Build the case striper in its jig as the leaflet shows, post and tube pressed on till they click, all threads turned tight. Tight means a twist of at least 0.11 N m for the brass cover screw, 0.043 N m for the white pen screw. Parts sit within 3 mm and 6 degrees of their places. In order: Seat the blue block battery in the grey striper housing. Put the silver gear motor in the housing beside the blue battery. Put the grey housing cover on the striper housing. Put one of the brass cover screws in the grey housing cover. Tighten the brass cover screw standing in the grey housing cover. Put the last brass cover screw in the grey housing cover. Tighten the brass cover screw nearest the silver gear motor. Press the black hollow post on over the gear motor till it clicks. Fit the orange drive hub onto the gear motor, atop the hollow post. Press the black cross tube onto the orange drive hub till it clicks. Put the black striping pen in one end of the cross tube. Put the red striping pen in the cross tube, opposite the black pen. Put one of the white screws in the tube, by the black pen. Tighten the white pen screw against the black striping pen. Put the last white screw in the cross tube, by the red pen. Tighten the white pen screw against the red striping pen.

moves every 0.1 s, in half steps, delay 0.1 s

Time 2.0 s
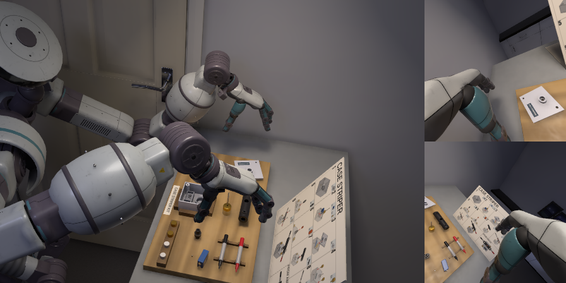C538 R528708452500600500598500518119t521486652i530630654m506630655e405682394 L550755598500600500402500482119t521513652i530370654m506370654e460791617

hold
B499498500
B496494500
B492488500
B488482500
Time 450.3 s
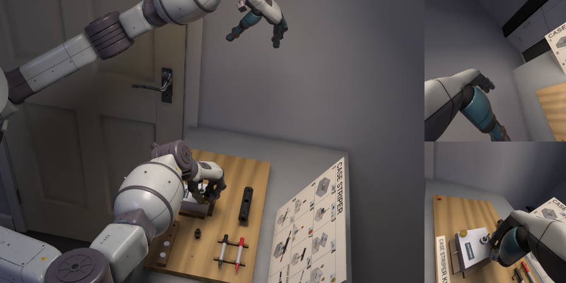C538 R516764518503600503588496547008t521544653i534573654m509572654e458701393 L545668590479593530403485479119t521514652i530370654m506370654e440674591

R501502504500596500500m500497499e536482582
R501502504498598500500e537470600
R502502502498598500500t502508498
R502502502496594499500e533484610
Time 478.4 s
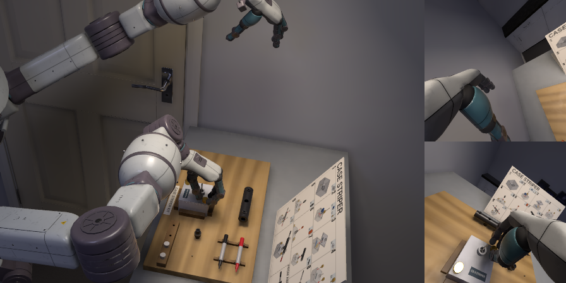C538 R516764519503600499599497484013t521541653i534574654m508575654e465695414 L545668590479593530403485479119t521514652i530370654m506370654e440674591

R501502496502406500500i500501500
R500498498504408501500i500502500e466526419
R500498498504424501500m501501500
R502496498504444499500
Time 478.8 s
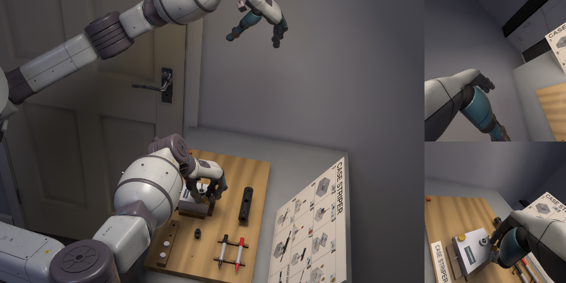C538 R516764519503600501588497547016t521540653i534576654m508576654e459699397 L545668590479593530403485479119t521514652i530370654m506370654e440674591

R502500498502468500500
R502500500502488500500t500499500
hold
hold
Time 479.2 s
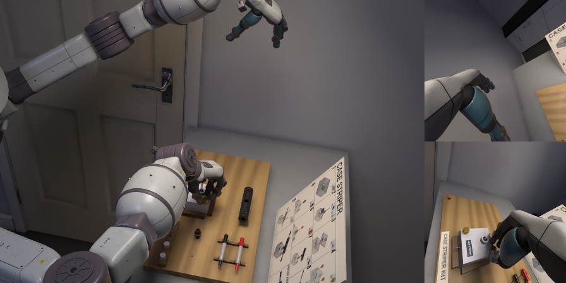C538 R516764519503600502578496563017t521539653i534577654m509577654e457702392 L545668590479593530403485479119t521514652i530370654m506370654e440674591

R500502498t500502500i500499500m500498500
R500504498t500505500i500496500m500495500
R500504500m500495500
Rt500505500i500496500m500495500
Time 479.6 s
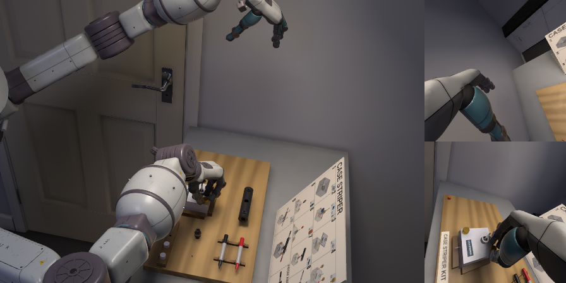C538 R516764519503600503578496563012t521542653i534574654m509574655e457703392 L545668590479593530403485479119t521514652i530370654m506370654e440674591

R500502500t500499500i500496500m500498500
R500502500500502500500i500495500m500500499
R500504500500518500500t500503499i499500500m500498499
R498504502500540500500t501507498i499500499m499497499
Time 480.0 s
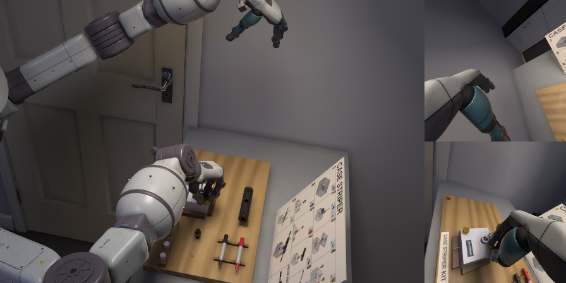C538 R516764519503600503579496561010t521541653i534571655m509573654e457703392 L545668590479593530403485479119t521514652i530370654m506370654e440674591

R498502502500566500500t501511498i499498499m499495499
R500502502500586500500t502511497i499495498m499494498
R501502504500596500500
R501502504498598500500t501508498m500495498e537474598
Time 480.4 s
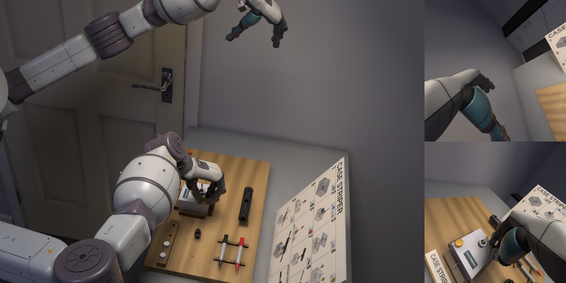C538 R516765519503600502598497517007t521544653i534572655m509571655e460701399 L545668590479593530403485479119t521514652i530370654m506370654e440674591

R501502504498598500500
R501500504496596499500e533484608
R502502502496580499500
R500502502496558499500e513476574
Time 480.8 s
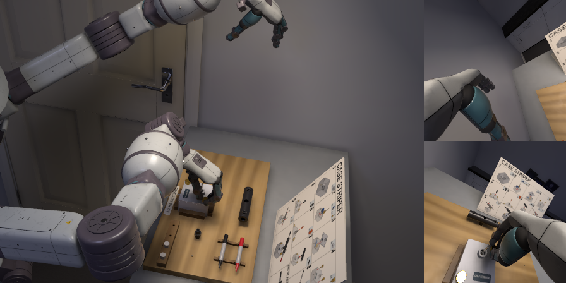C538 R516765519503600500588498452007t521544653i533572654m509571655e467698418 L545668590479593530403485479119t521514652i530370654m506370654e440674591

R500500502498532500500
R500500500
hold
hold
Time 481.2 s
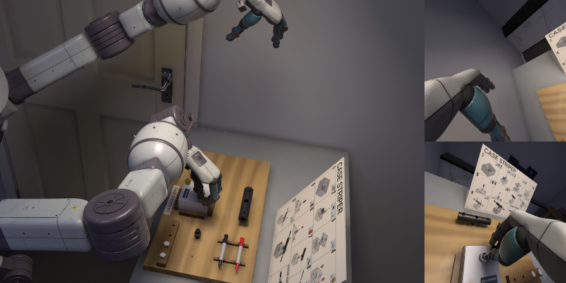C538 R516765519503600499577497436007t521544653i533572654m509571655e469695427 L545668590479593530403485479119t521514652i530370654m506370654e440674591

hold
hold
hold
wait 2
R500500500500496500500t501507498i499496499m500497499
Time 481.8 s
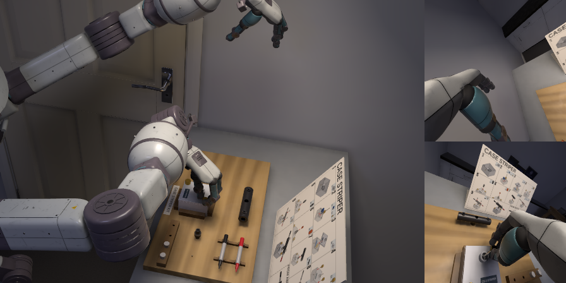C538 R516765519503600499577497436007t521544653i533572654m509571655e469695427 L545668590479593530403485479119t521514652i530370654m506370654e440674591

R498500500500488500500t500502500i500499500m500499500
R500498500500472500500t500499500i500501500m500501500
R500496498500458500500e487494457
R500496498500436500500t500499500m500501500
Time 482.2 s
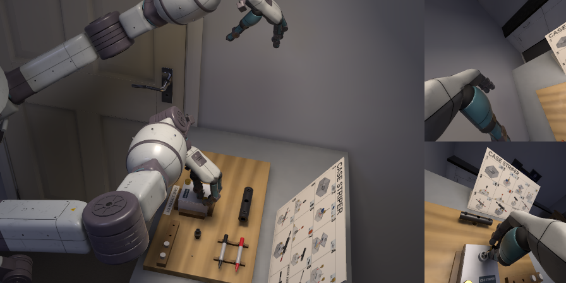C538 R516764519503600499582497443009t521543654i534573655m509571655e468695425 L545668590479593530403485479119t521514652i530370654m506370654e440674591

R501496496500418500500t500499500i500501500m500502500e472506408
R501500496500408500500t500497500i500503500m500504500
R501500496502406500500t500496500i500504500m500504500e465524400
R501500496502406500500t500497500i500502500m500503500
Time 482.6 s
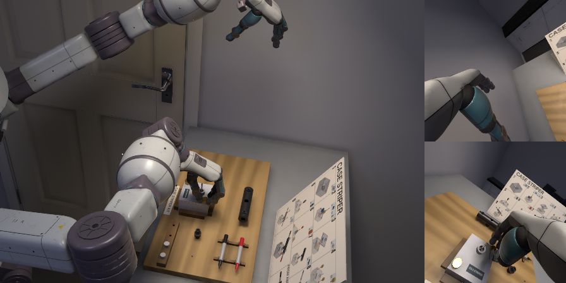C538 R516764519503600499600497493013t521541654i534575655m509574655e464696409 L545668590479593530403485479119t521514652i530370654m506370654e440674591

R500498498504410501500e468528421
R500500498504426501500t501500500
R502500498504444501500
R500502498502468500500
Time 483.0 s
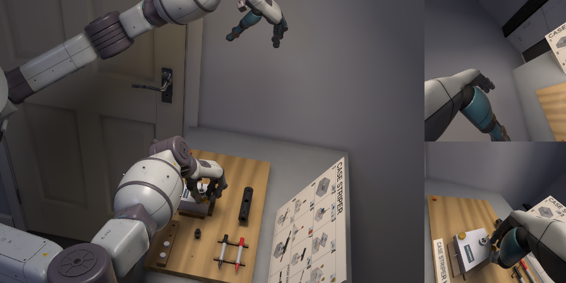C538 R516764519503600501586497551018t521538654i534577655m509577655e458701394 L545668590479593530403485479119t521514652i530370654m506370654e440674591

R502498500
hold
hold
R500504500t500503500i500498500m500498500
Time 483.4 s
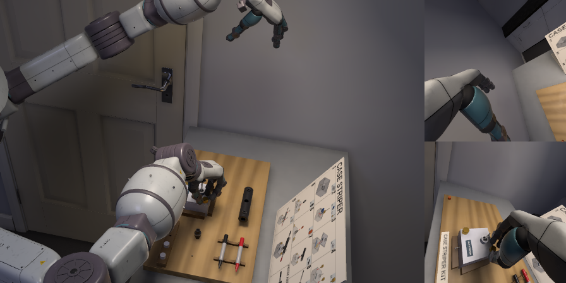C538 R516763519503600502578496563018t521539654i534577655m509577655e457703392 L545668590479593530403485479119t521514652i530370654m506370654e440674591

Rt500506500i500495500m500494500
R500506500t500506500i500495500
Rt500506500i500495500m500494500
Rt500502499i500499499m500499499
